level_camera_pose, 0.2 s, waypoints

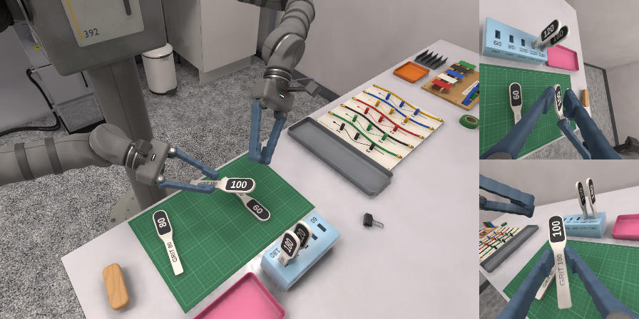R -42 531 404, 95 27 -16, -23 21 -95, 19. L 68 453 418, -19 60 -77, -73 -61 -30, 16. Camera 650, 4 74 67, 100 -5 0
R490633351595527484477521405019 L517613355481560423427439470016

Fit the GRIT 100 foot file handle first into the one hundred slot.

R491628354599516497494522403000 L517612362463553424437425479016
